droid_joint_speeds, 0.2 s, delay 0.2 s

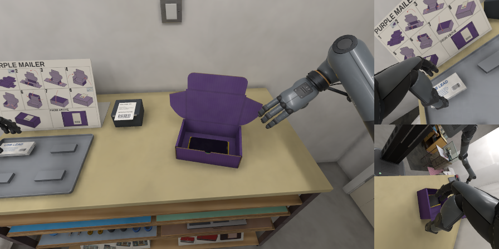R joints 52 44 -20 75 100 -105 -102, 617 -208 1035, 25 25 -94, -66 75 2, 75, tips 16 1 123, 28 92 125, 6 93 125, -17 92 121. L joints 8 62 21 60 68 -66 -23, 468 737 926, 0 -6 -100, -98 -21 1, 76, tips 17 0 123, 28 -93 125, 6 -93 124, -17 -94 121. Torso joints 685. Base. Camera 131 13 1443, 70 11 -70, 15 -99 0

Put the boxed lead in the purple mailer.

[0.00, 0.00, 0.00, 0.01, 0.00, 0.00, 0.00, 0.22, 0.000, 0.000, 0.000, 0.000, 0.000, 0.000, 0.000, 0.000, 0.000, 0.000, 0.000, 0.000, -0.01, -0.08, -0.03, -0.05, -0.02, 0.10, -0.06, 0.20, 0.000, 0.000, 0.000, 0.000, 0.000, 0.000, 0.000, 0.000, 0.000, 0.000, 0.000, 0.000, 0.000, 0.000, 0.000, 0.00]
